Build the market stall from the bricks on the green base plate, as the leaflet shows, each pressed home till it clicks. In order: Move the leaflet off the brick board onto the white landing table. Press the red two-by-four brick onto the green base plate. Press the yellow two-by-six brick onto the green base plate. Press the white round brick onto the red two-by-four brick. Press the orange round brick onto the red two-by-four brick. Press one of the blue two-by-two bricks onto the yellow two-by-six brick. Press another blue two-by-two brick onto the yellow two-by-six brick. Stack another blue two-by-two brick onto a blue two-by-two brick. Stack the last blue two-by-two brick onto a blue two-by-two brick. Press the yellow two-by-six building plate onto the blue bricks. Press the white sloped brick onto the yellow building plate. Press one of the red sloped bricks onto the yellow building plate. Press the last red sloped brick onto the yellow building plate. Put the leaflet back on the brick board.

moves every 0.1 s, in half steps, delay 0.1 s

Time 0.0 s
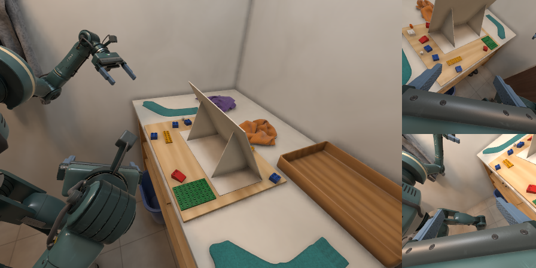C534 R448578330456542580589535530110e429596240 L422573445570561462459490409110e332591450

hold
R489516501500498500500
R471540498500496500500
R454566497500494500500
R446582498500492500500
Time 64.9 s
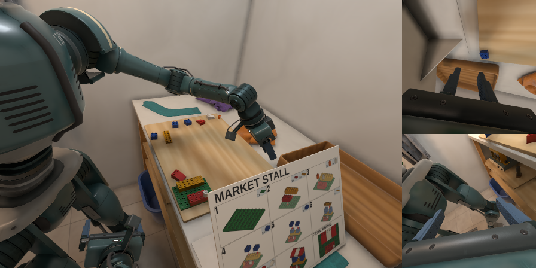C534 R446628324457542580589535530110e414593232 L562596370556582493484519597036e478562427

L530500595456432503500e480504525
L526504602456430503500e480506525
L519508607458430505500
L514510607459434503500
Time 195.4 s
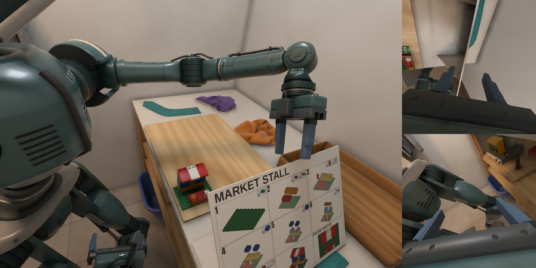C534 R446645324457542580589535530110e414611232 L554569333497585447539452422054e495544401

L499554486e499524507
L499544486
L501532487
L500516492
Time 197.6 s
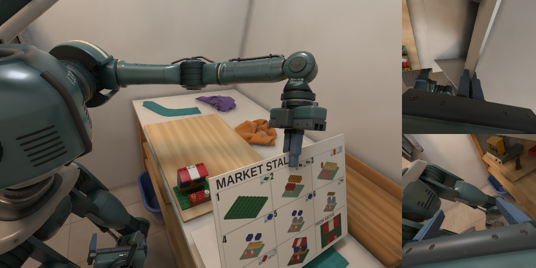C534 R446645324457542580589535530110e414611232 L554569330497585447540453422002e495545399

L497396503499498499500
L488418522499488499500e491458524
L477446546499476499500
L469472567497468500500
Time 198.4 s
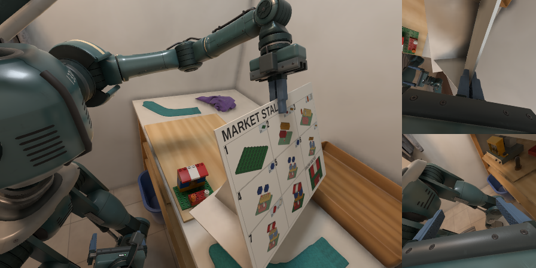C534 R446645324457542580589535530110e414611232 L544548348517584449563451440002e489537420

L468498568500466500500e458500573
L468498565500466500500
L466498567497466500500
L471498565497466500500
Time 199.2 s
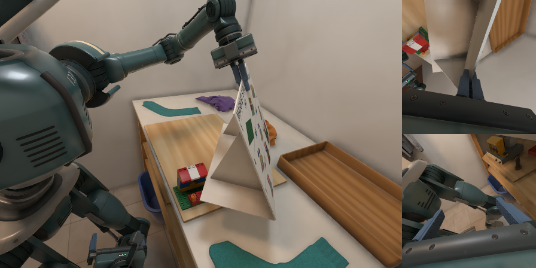C534 R446645324457542580589535530110e414611232 L531548377541584465585451482002e470539447

L475498566500466500500
L475498563499466499500e453500533
L475498566500466500500e453496531
L475498566500466500500
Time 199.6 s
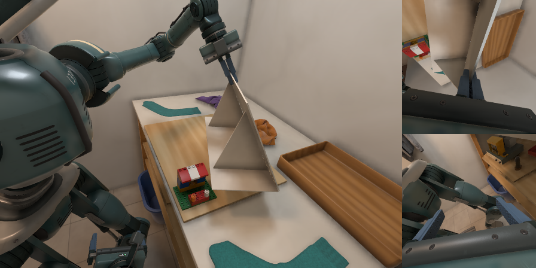C534 R447645324457542580589535530110e414611232 L525548392549584478587451506002e460539455

L476500565500464500500
L478500566499464499500
L478506563499466499500
L484540547500476500500
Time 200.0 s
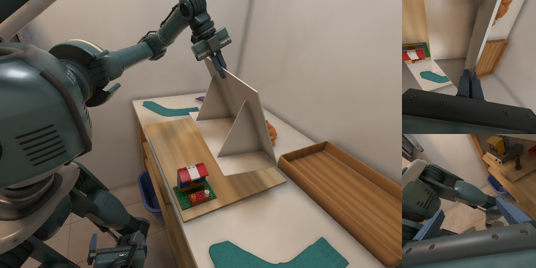C534 R446645324457542580589535530110e414611232 L520548407553584492582451530002e451540461

L490576529500486500500
L496592513500494500500
L499592504501498501500
L500580500
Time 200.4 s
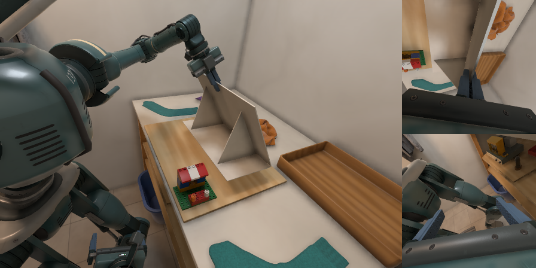C534 R446645324457542580589535530110e414611232 L518564412554584497578451538002e440544465

L500566500
L499544501
L499530499
L499514499
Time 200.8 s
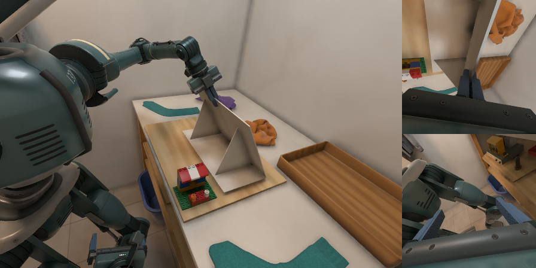C534 R446645324457542580589535530110e414611232 L518578412554584497579451538002e436547466

hold
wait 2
L500500500500500500500
hold
hold
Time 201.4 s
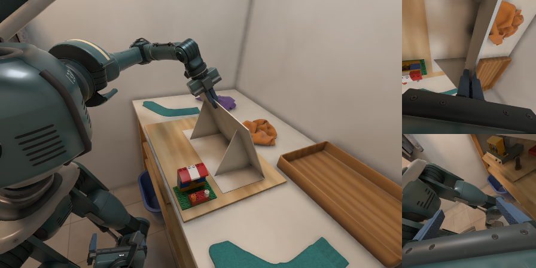C534 R446645324457542580589535530110e414611232 L518579412554584498579451537002e437547466

hold
L501500501500500500540
L501500501500500500540
L500500500500500500540
L500500500500500500537
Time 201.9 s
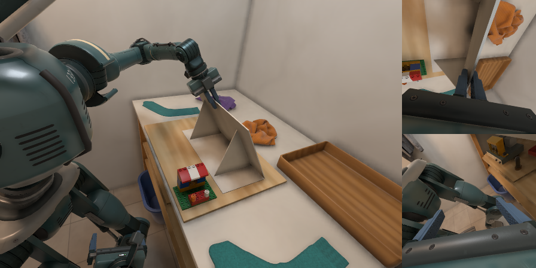C534 R446645324457542580589535530110e414611232 L518579412553584498579451536013e437547466

hold
L500500500
hold
hold
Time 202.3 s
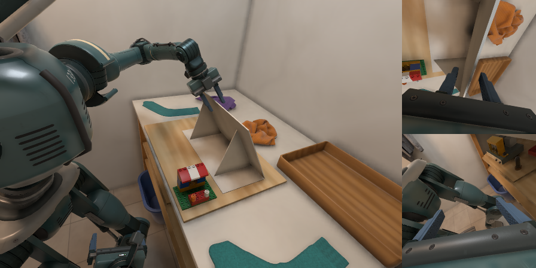C534 R446645324457542580589535530110e414611232 L518579412553584498579451536049e437547466

hold
hold
L494490500497500500500
L485468502
L479446502499500499500
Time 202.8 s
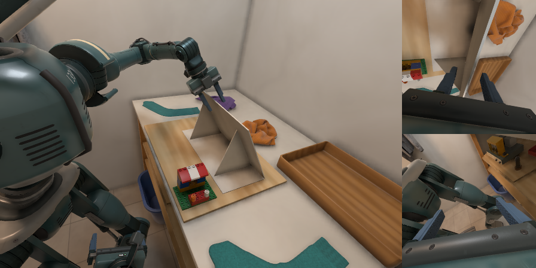C534 R446645324457542580589535530110e414611232 L517577412553585497579451537050e436547466

L483432501
L483432498
L474438496
L461440492
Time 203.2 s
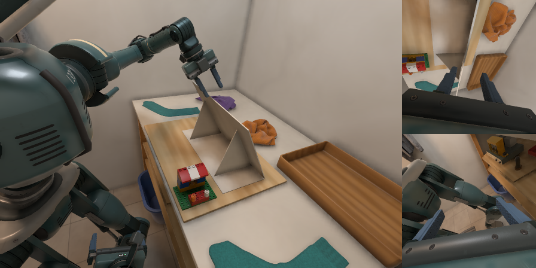C534 R446645324457542580589535530110e414611232 L513563412554584497579451537050e437545466

L451434488
L448432488
L453440489
L467456492
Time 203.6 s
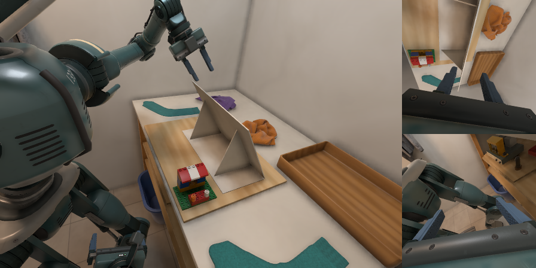C534 R446645324457542580589535530110e414611232 L502548410554584497578451537050e438542465

L486478495
hold
hold
hold
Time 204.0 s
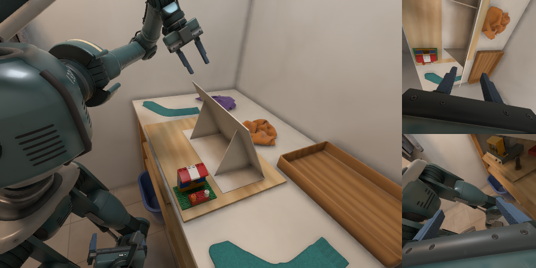C534 R446645324457542580589535530110e414611232 L499544409554584498579451537050e440541465

hold
hold
hold
hold
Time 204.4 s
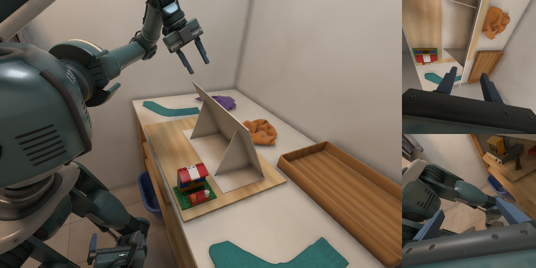C534 R446645324457542580589535530110e414611232 L499544409554584498579451537050e440541465

hold
